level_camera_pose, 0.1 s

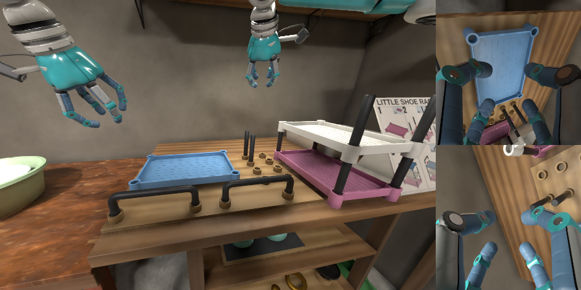R 139 -41 497, 22 77 60, -81 48 -32, 42, tips 0 -27 123, 27 0 123, 0 28 123, -27 0 123. L -246 44 330, 9 87 49, -85 -19 49, 50, tips 0 31 123, 32 0 123, 0 -31 124, -32 0 123. Base. Head -21 20. Camera 279, 0 34 94, 100 0 0
R535490374522577560419548468042t500500500i500500500m500500500r500500500 L439511332509587549415481549050t500500500i500500500m500500500r500500500 B500500500 E500500

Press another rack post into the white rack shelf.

R532496377527576559415548476042m500501500 Li501500500r500500499
